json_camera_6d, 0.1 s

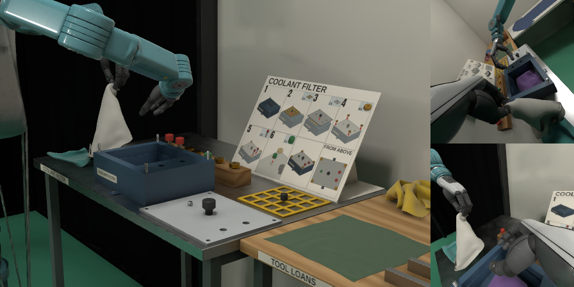R -176 -90 1629, -65 57 50, 47 -21 86, 37, tips 15 21 124, 21 72 126, 4 73 126. L -299 -175 1796, 0 97 25, -84 -14 52, 0, tips 16 -44 122, 21 -57 125, 4 -53 123. Base. Camera 511, 0 -97 -24
{"right": {"position": [-0.176, -0.090, 1.629], "rotation": [-0.596, -0.791, 0.138, 0.474, -0.208, 0.855], "gripper": 0.037, "thumb": [0.015, 0.021, 0.124], "index": [0.021, 0.072, 0.126], "middle": [0.004, 0.073, 0.126]}, "left": {"position": [-0.299, -0.175, 1.796], "rotation": [-0.539, 0.208, -0.816, -0.842, -0.137, 0.522], "gripper": 0.000, "thumb": [0.016, -0.044, 0.122], "index": [0.021, -0.057, 0.125], "middle": [0.004, -0.053, 0.123]}, "base": [0.000, 0.000, 0.000]}

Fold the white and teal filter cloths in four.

{"right": {"position": [-0.175, -0.090, 1.636], "rotation": [-0.577, -0.806, 0.131, 0.490, -0.213, 0.846], "gripper": 0.037, "thumb": [0.015, 0.020, 0.125], "index": [0.021, 0.072, 0.126], "middle": [0.004, 0.073, 0.126]}, "left": {"position": [-0.301, -0.174, 1.797], "rotation": [-0.658, 0.189, -0.729, -0.753, -0.177, 0.634], "gripper": 0.000, "thumb": [0.017, -0.056, 0.117], "index": [0.020, -0.047, 0.121], "middle": [0.004, -0.053, 0.123]}, "base": [0.000, 0.000, 0.000]}
